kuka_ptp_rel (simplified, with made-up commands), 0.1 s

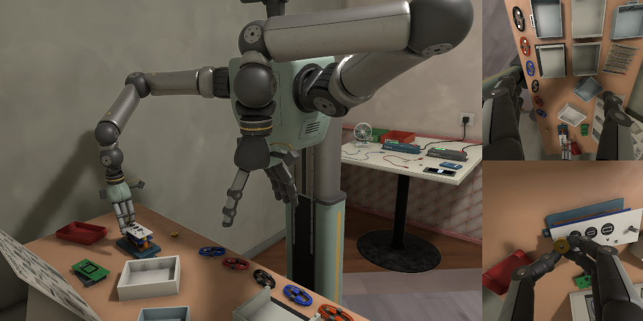R joints 95 54 -121 101 -63 -3 46, 494 -338 93, 0 0 -100, 0 100 0, 2, tips 0 -11 143, 23 15 146, 0 9 145, -23 79 145. L joints 142 61 -127 128 -84 23 -30, 416 322 348, 1 1 -100, 100 0 1, 126, tips 0 76 145, 23 -74 147, 0 -74 147, -23 -74 147. Torso joints 817. Base. Camera 813 805 645, -57 -76 -30, -79 61 -5

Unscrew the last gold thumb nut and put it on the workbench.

R: PTP_REL {A1 0.64, A2 -0.06, A3 -0.54, A4 0.31, A5 0.20, A6 0.32, A7 -12.03}
R: GRIP(0.0)
L: PTP_REL {A1 0.21, A2 -0.10, A3 0.12, A4 -0.09, A5 -0.18, A6 0.29, A7 -0.04}
SET_torso({t1 -2.0})
